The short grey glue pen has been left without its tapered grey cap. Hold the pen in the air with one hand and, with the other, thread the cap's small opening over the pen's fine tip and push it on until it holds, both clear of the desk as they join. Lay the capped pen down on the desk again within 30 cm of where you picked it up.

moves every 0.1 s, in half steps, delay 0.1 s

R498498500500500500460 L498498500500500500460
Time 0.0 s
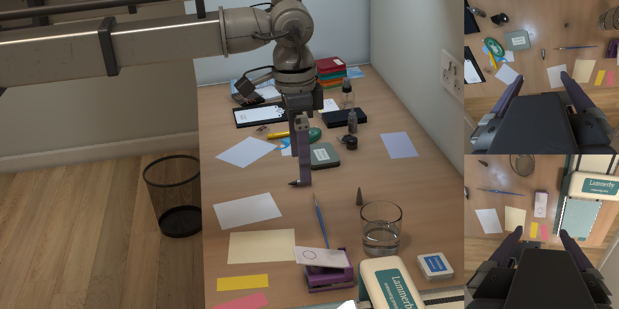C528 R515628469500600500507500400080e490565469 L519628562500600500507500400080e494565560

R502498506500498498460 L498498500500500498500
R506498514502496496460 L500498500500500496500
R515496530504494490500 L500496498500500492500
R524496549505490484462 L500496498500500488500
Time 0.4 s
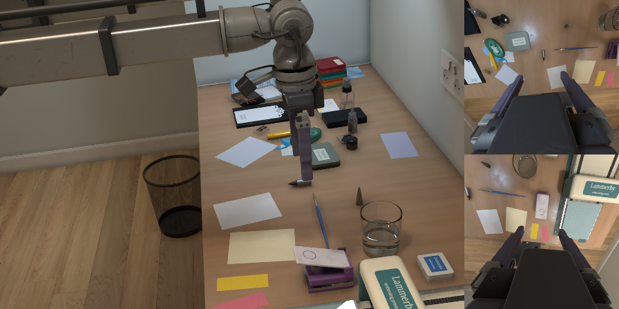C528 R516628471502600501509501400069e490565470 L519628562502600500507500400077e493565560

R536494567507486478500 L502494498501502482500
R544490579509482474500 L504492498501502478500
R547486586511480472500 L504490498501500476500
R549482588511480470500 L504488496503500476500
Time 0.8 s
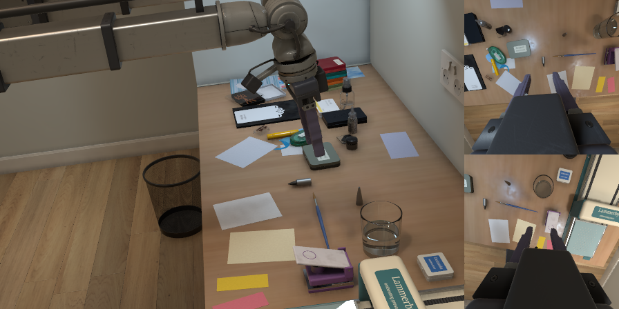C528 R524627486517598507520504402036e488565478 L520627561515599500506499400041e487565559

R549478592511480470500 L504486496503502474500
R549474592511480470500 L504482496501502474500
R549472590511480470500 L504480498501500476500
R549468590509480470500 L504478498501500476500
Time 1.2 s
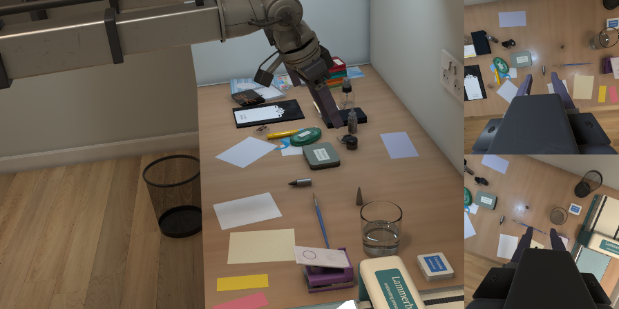C528 R535623505535592518535505407036e488565488 L521625560532595501506500400040e477565558

R549466590509480470500 L504476496501502476500
R547462590511480472500 L502474496501502476500
R543462581511482474500 L502474498503500478500
R538464571509484476500 L504476498503500480500
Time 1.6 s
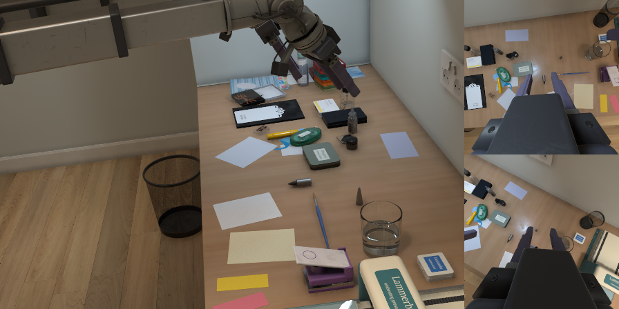C528 R545616524550581530549503413036e489565498 L522620560548588502505500400040e468565557

R528472553507488482500 L502480498501502484500
R517480535504492488500 L500486498500502490500
R507488518 L500492498
R502492506 L500494498500500498500
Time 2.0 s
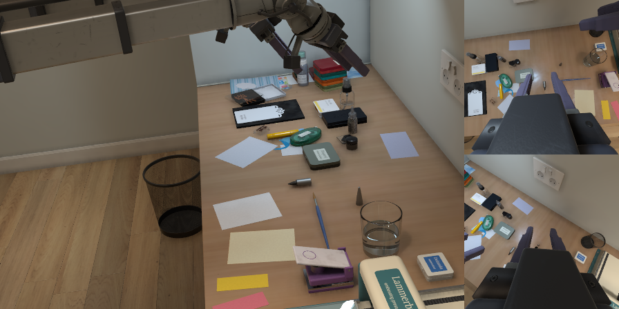C528 R551612534556574538556500417036e491565504 L523617560556583502504500400040e463565557

R500494500500500498500
R498496498
hold
hold
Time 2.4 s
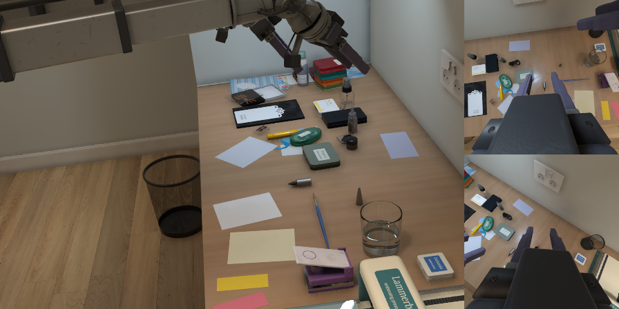C528 R551611534556574538556500417036e491565504 L523617560556583502504500400040e463565556

hold
hold
L496498500
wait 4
R498504500e500508498 L500504498e500508498
R498512500e500516498 L500512498e500516498
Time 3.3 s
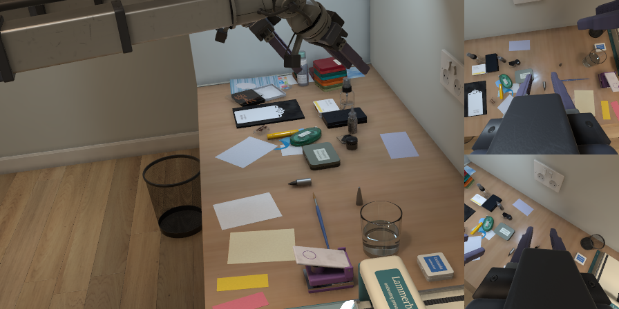C528 R551611534556574538556500417036e491565504 L523617560556583502504500400040e462565556

R500522500e500526498 L498522500e498526498
R500530500e502532498 L498530500e498532500
R498540500e502540500 L498538500e500540500
R498548500e502544500 L498546500e504544500
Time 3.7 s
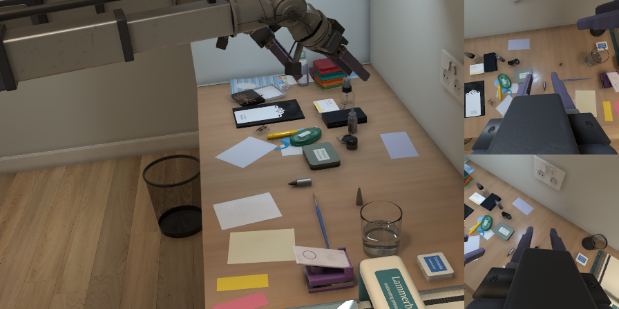C528 R551616534556574538556500417036e491570504 L523622559556583502504500400040e462570556

R498554500e506546502 L498554500e508546500
R498556500e506546502 L500556500e508546500
R498554500502500498500e504546500 L500554500e506546500
R498550498e502546498 L498552498e502546498
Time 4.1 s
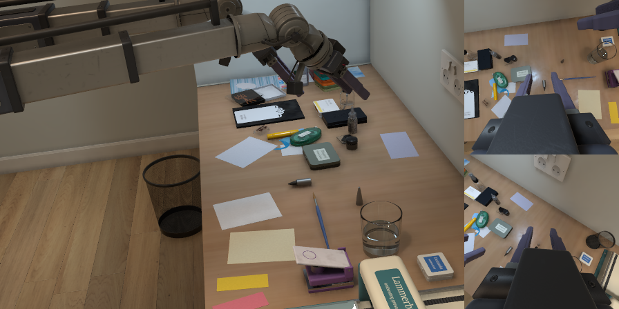C528 R551627534555575537556500417036e492580505 L523632560555583502504500400040e463580556

R498550498e502546500 L498552498e500546498
R498550500e502546500 L498552500e500546500
R500550500e502546502 L498552500e500546500
R500550500e502546500 L498552500e500546500
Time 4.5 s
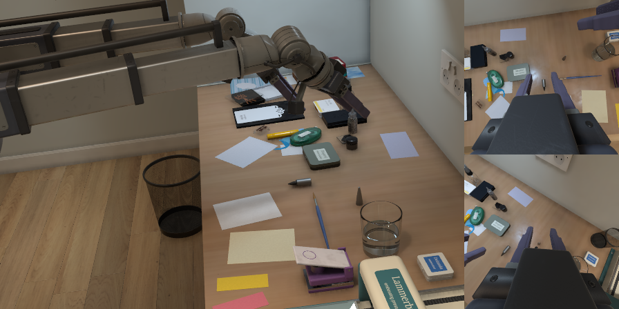C528 R551637534555575537556500417036e492590505 L523642559555584502504500400040e463590556

R498550500e502546500 L498550500e500546500
R498550500e500546500 L498550500e500546500
R498550500e502546500 L498552500e500546500
R498550500e502546500 L500550500e502546498
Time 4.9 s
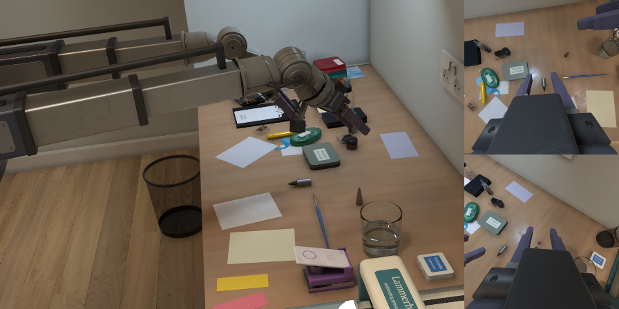C528 R551647534555575537556500417036e492600505 L523652559555584502504500400040e463600556

R498548498e500546500 L500548500e500546498
R500550498e502546500 L498550500e500546498
R500552500e502546500 L498552498e502546500
R498552500e502546502 L498552498e502546500
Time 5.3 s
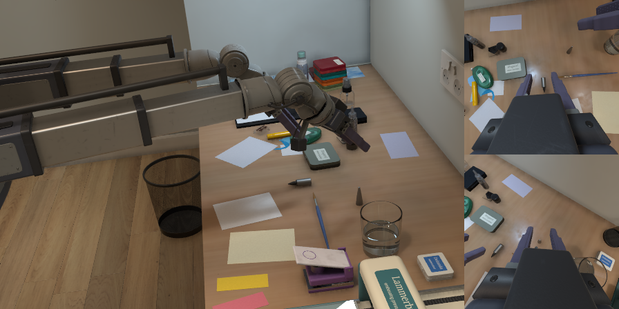C528 R551657534555575537556500417036e492610505 L523662560555583502504500400040e463610556

R498548500e500546500 L498550500e500546500
R498548500e500546500 L498550500e500546500
R498550500e502546500 L500552500e502546500
R498550500e502546500 L500550500e502546500
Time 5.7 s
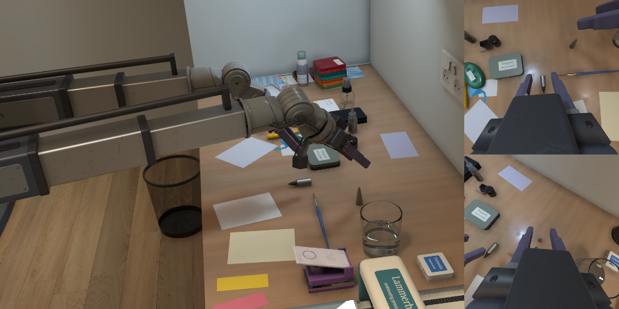C528 R551667534555575537556500417036e492620505 L523672559555583502504500400040e463620556

R500544500e498546498 L498544500e496546500
R500534500e496544496 L498536500e492544500
R498524498e496532496 L498524500e494532500
R498512498e498516498 L500512500e498516500
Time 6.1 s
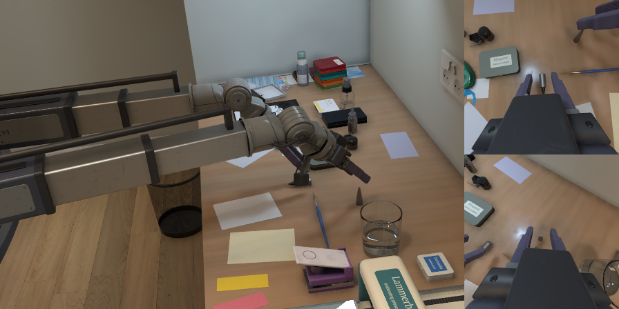C528 R551676534556574538556500417036e492629504 L523681559556583502504500400040e463629556

hold
hold
hold
hold
R498502500498500502500 L498500500500500502500
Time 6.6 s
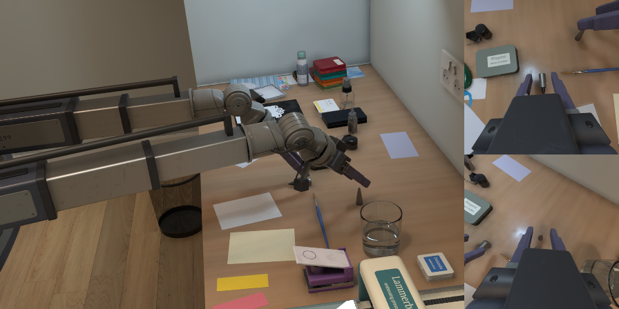C528 R551678534556573538556500417036e491631504 L523683559556583502504500400040e462631556

R498508500496500506500 L498506498500500506500
R500516500494500512500 L498512498500500512500
R500524498489500516500 L498520498499500520500
R498530498485500520500 L498524500499500526500
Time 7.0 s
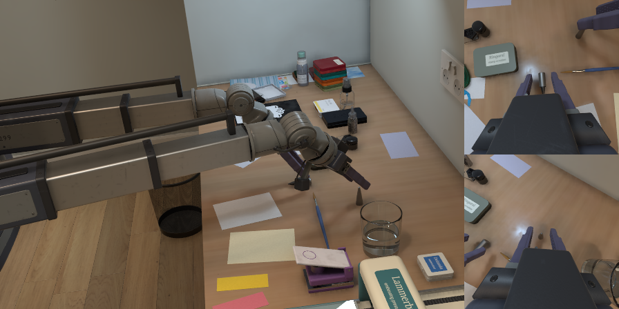C528 R551680534553577536556500417036e493631505 L523685559553585502504500400040e465631556

R498532498483500523500 L498526500499500528500
R498528498485500524500 L498522500499500528500
R498522498487500520500 L498516498499500524500
R498514500490500514500 L498510498499500518500
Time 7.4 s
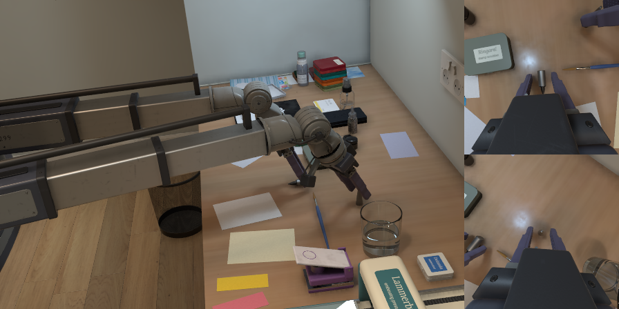C528 R551686534540587527556500417036e501631510 L522690559536593502504500400040e475631557

R498508500494500510500 L496504500500500512500
hold
R498498500
hold
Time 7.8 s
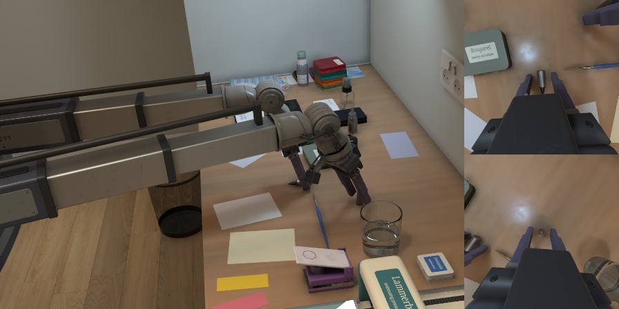C528 R551689534534591523556500417036e506631513 L522692559527596501504500400040e480631557

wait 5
L500496500
hold
hold
hold
R498496500500500500464 L498496500500500500460
hold
hold
hold
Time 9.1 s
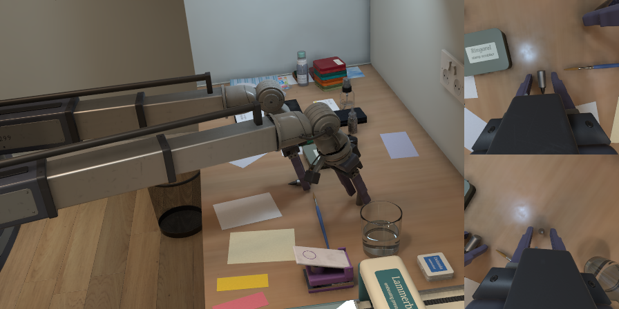C528 R550689534534591523556500417036e505631513 L522692559527596501504500400040e480631557

hold
hold
hold
hold
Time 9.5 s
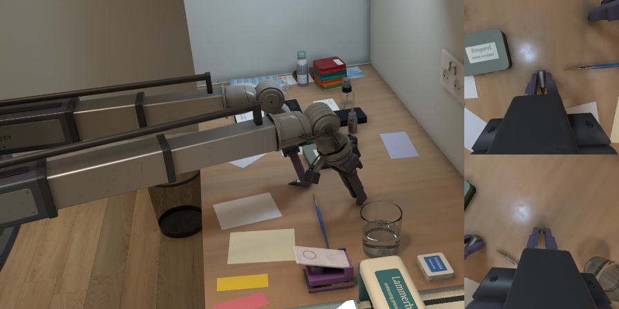C528 R550689534534591523556500417013e505631513 L522692559527596501504500400016e480631557

R498496498500500498500 L498496500500500498500
R498492498502500496500 L500494500500500494500
R498486500506500492500 L500488498500500488500
R500480500510500486500 L500482498501500478500
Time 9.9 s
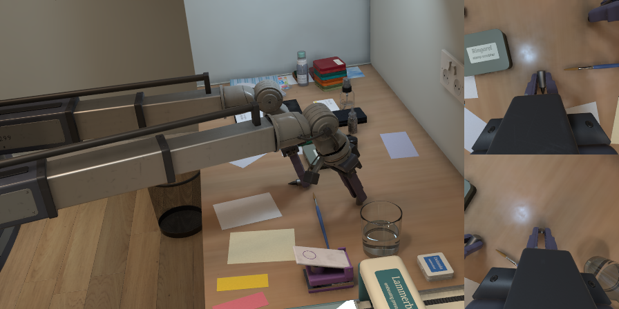C528 R550688534535590524556500417013e505631512 L523691559529596501504500400016e480631557

R498474500511498480500 L500474498501500472500
R498470502511498478500 L500470500499500470500
R496470502505494476500 L502470498495502474500
R492476504497490478500 L504478498491502482500
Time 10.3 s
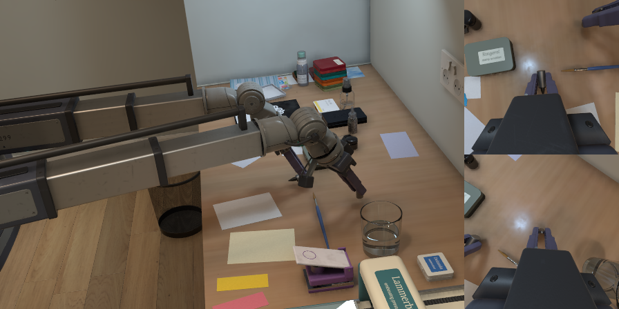C528 R550683534547583531557498418013e498631509 L523687559547588501504499400016e470631557

R488484508487486480500 L508486496486502490500
R486490510479482481500 L510492494482504497500
R484492509475480481500 L510496492478504501500
R482490509473482481500 L510496494478504505500
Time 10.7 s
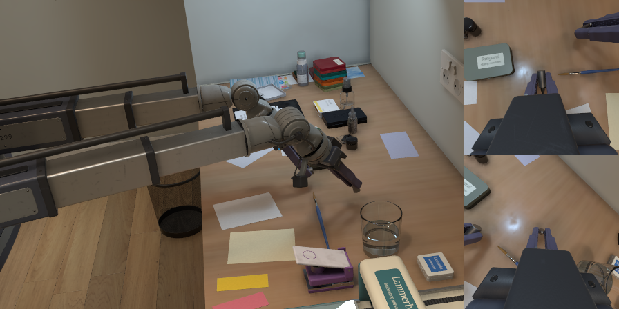C528 R548681536555579528565481426013e490631510 L525685558552585490501488401016e467631561

R482488509473482481500 L512496494478504505500
R482488511473480481500 L512494492478506505500
R484486509473480483500 L510490492478504503500
R484486509473480483500 L510488492478504503500
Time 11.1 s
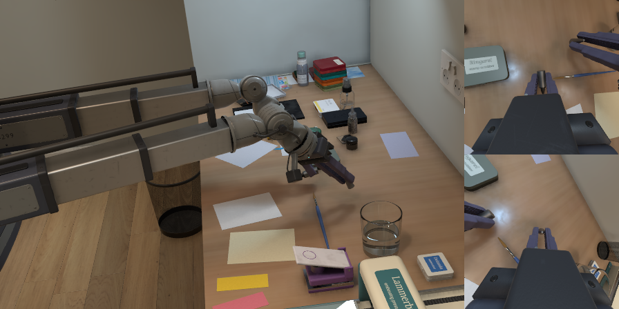C528 R544679538562576521570459442013e483631516 L527684557548584475499472404016e472631568

R484482509473480481500 L508488494478504505500
R484480509473480481500 L510486494478506505500
R482480509473480481500 L510484492478504503500
R482480509473480481500 L510482492478504503500
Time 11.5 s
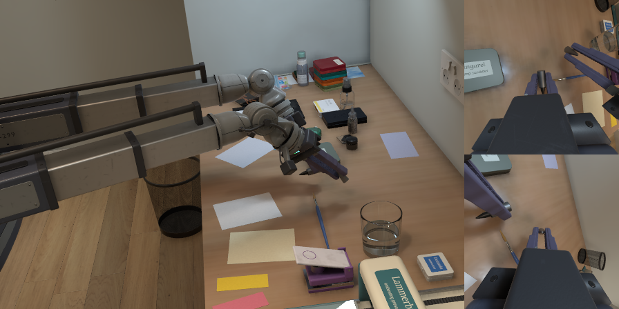C528 R541676540569571515570440462013e476631520 L530682556545580460497457410016e476631575

R482478509473480481500 L510480494478504503500
R482476511473480481500 L512478494478506505500
R484474509473482483500 L510476492478506505500
R484474509473482483500 L510474492478504505500
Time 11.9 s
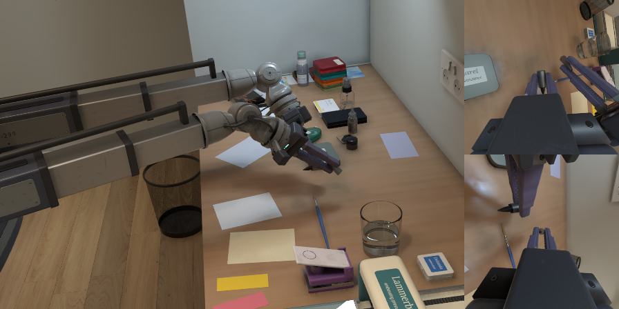C528 R538672542576564512565425486011e468632524 L532678554541574447496443418016e481632581

R484472509473480481500 L510472494478504503500
R484472509473480481500 L512472494478504503500
R482472509473480481500 L510470492478504505500
R482472509473480481500 L510470492478504505500
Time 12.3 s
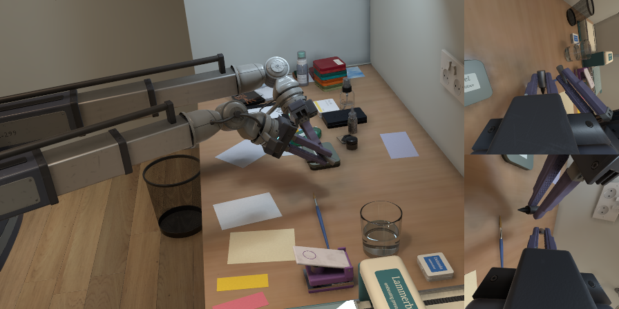C528 R534667544582556511555417510011e462631526 L535673553537566434496431428016e487631587

R482470509473480481500 L510468494478504503500
R484470509473480481500 L510466494478506503500
R484470509473480481500 L510464492478506503500
R484472509473480481500 L512462492478504503500
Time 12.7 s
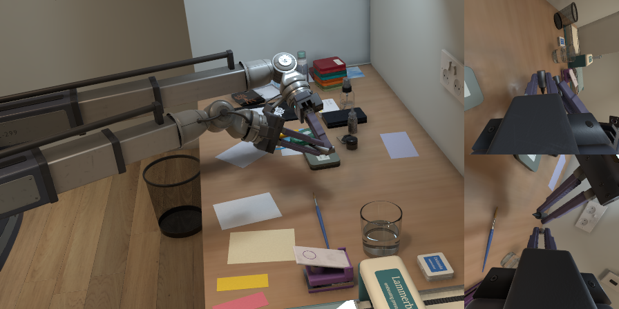C528 R531661547587547513541415534011e455631526 L537667552532556424496420440016e492631592

R482472511473480481500 L512462492478504505500
R482470511473480481500 L510460492478504505500
R482472509473482481500 L510460494478504503500
R484472509473482481500 L510458494478504503500
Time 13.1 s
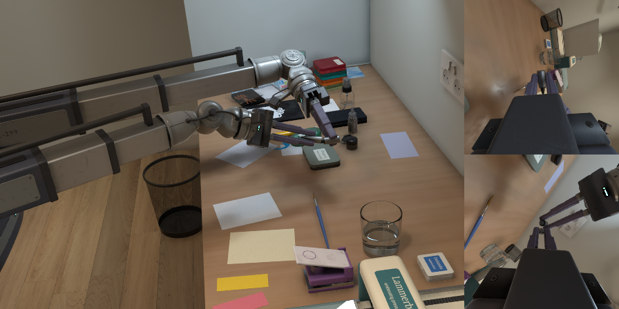C528 R527656549591539517523421556011e450631526 L540659551528544415497412453016e497631596

R484474509475482483500 L510460494480504503500
R486478508478482485500 L508462494482504503500
R488482506482486487500 L506470494484504503500
R492486504488492492500 L504478496490502502500
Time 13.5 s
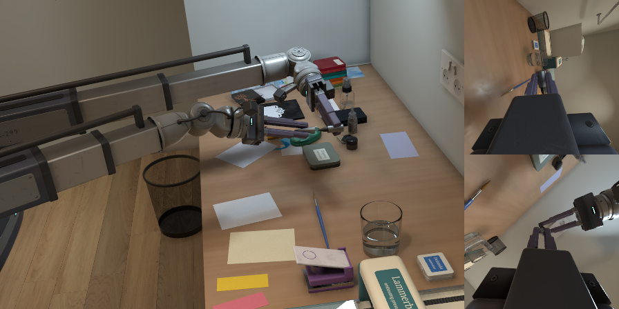C528 R524651551592532523506430571011e445631525 L542652550525533409499406466016e502631599

R494492502494496496500 L502486496
L498492498498500500500
L498496498
R500498498500500500500
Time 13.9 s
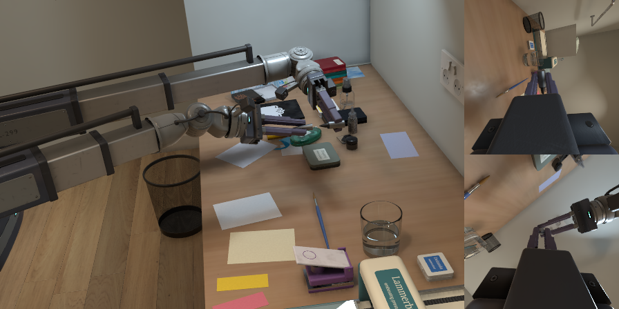C528 R524650552592530524503433574011e444631524 L542650550524529407499405470016e503631600

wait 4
R500496500
R504496500
R508496498
R512498498 L498498500
R516498499
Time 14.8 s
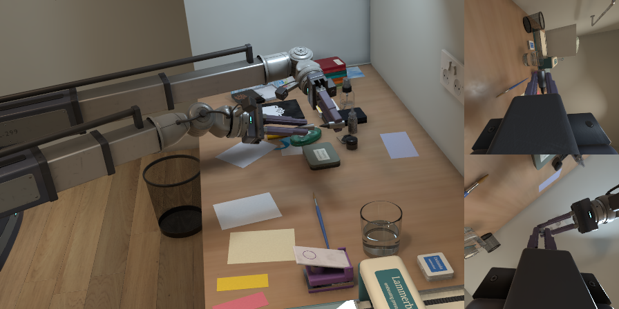C528 R525650552592530524502433574011e445631524 L542650550524529407499405469016e503631600

R516498499
R516496499 L500498498
R516496499
R518496499 L498498498
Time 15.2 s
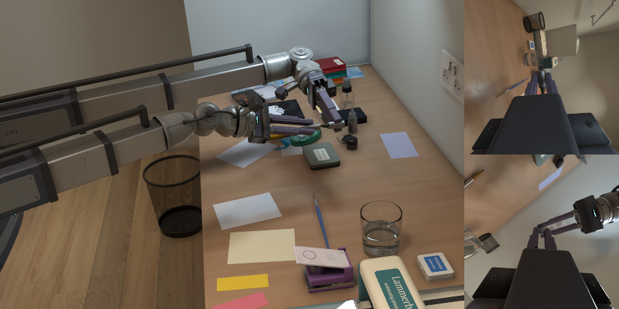C528 R528650551592530524503433574011e449631524 L542650550524530408499405469016e503631600

R516498499 L496498500
R514498498 L494498500
R514496498 L492498500
R514496498 L486496498500500500500
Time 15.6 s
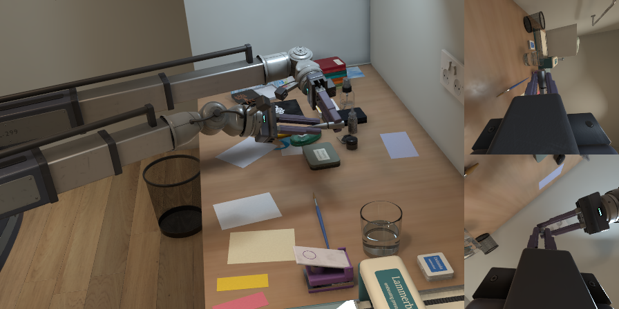C528 R532651551592530524503433574011e452631524 L542650550524530408499405469016e503631600

R516496497 L480496497
R520496497 L474496497
R526496497 L470498497
R528496497 L470498497
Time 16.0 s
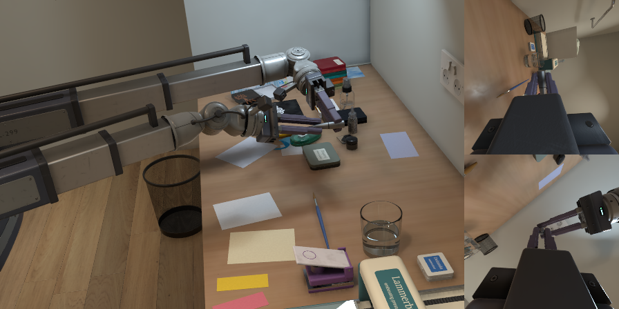C528 R532651551592530525502433574011e453631524 L542650550527530408499405469016e501631600

hold
L470496497
R528496497
hold
hold
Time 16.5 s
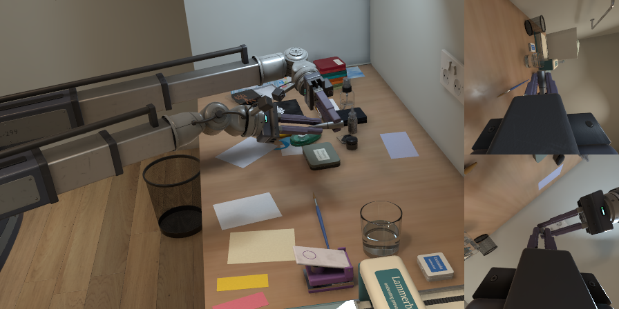C528 R532651552592530525502433574011e453631524 L542650550528530409499405469016e500631600

R524496497 L474498495
R520496497 L480496495
R512496498 L488496496
R504496498 L494496496
R500496498 L500498498
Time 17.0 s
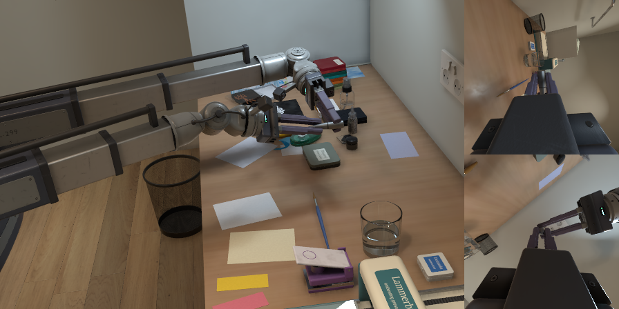C528 R532651551592530524502433574011e453631524 L542650550525530408499405469016e501631600

R496496500 L504498498
hold
L504496500
hold
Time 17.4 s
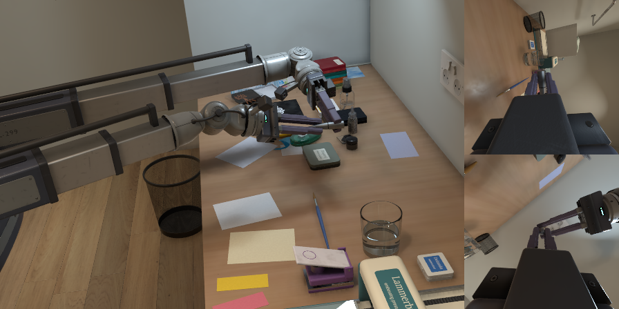C528 R533651551592530524503433574011e453631525 L542651550524530408499405469016e503631600

hold
hold
R498498498 L502498498
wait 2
R496496500
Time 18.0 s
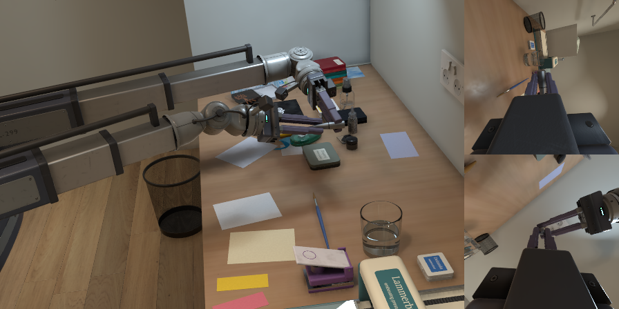C528 R533651551592530524503433574011e453631525 L542651550524530408499405469016e503631600

R498498498
hold
hold
hold
hold
R498498500500500500529
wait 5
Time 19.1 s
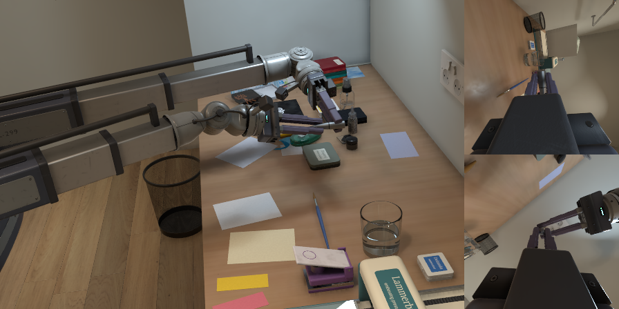C528 R533651551592530524503433574011e453631525 L542651550524530408499405469016e503631600

hold
hold
hold
hold
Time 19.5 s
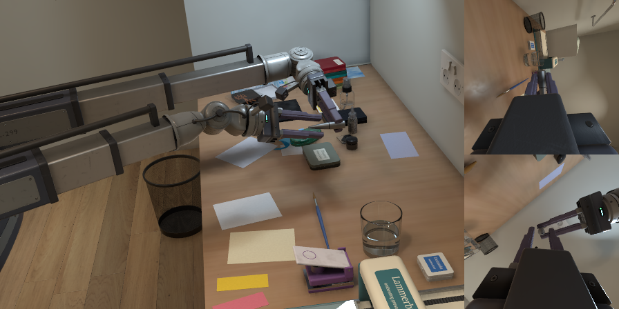C528 R533651551592530524503433574034e453631525 L542651550524530408499405469016e503631600

hold
hold
R494496498
R484496497
R470496497 L496502500504500500500
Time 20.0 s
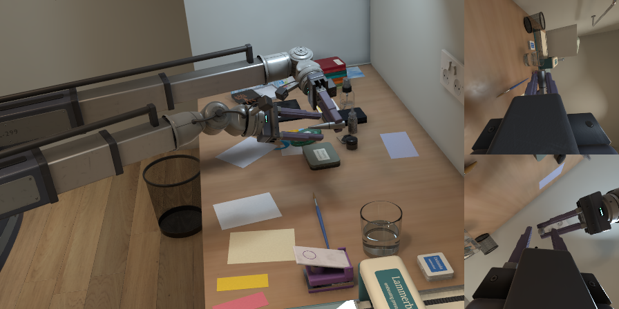C528 R532651551592530524503433574040e453631524 L542651550524530408499405469016e503631600

R460496493 L494512502508498498500
R452496484500502500500 L490524502514496496500
R453496472 L486538504522494495500
R459498457500504500500 L484550505530494493500
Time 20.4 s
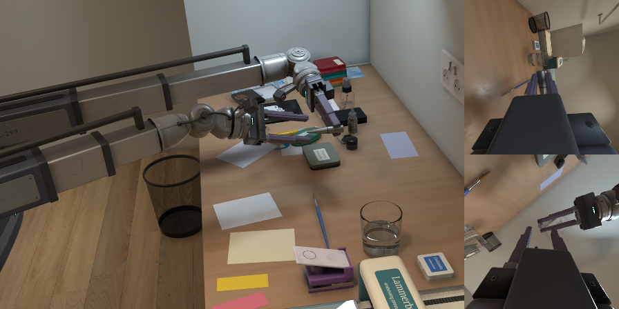C528 R524650549593530523503433574040e446631523 L541654550526536410498407462016e501631599

R470498441500506500500 L482556509534494493500
R476498429500508500500 L480558509536494493500
R482496423500510500500 L478556509538492493500
R484496427500510500500 L480552509538492493500
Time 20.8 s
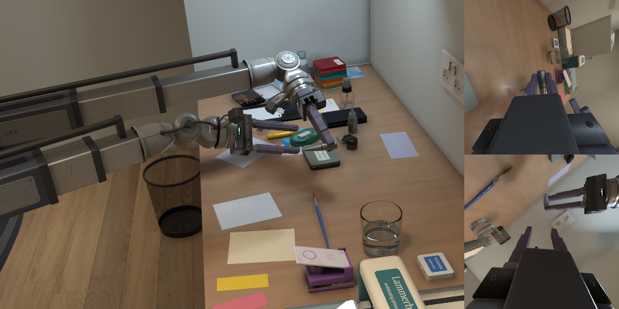C528 R518650536593530519506433574040e438631515 L537666552532555423496419441016e494631594

R486498436500508500500 L480548509538492493500
R490498450500506500500 L480544509536492493500
R493498466500504500500 L478538509536492491500
R497498482 L480534509536494491500
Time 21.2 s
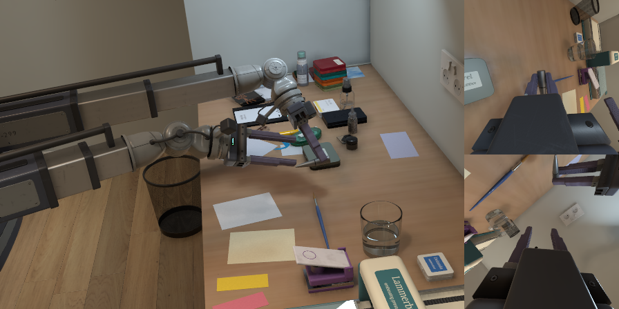C528 R516650525594530514510433574040e434631506 L533676554539571442496438422016e485631586

R498498494500502500500 L480530509536494493500
L480526509536492493500
L480520509536492493500
L480514509536492491500
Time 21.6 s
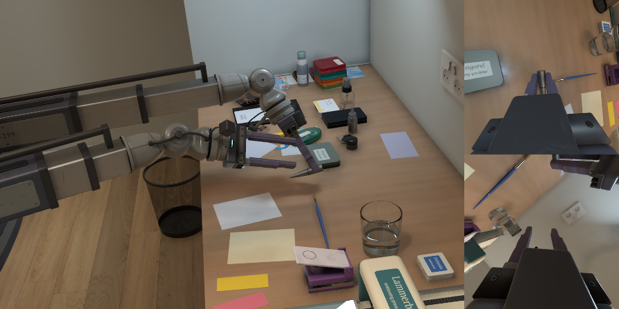C528 R516651523594530513511433573040e434631505 L529682556546581464498461408016e477631575

L480510509536492493500
L480506509536494493500
L480504509534494497500
L484506507528494503500
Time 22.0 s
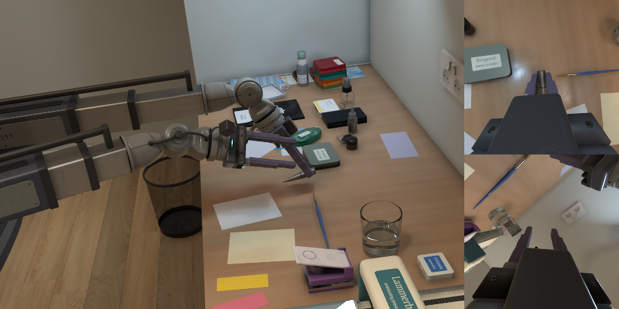C528 R516650523594530513511433573040e434631505 L525685558551585488501486401016e469631564

L488512506522496511500
L492520504513498520500
L494524502507500528500
L498522500501500528500
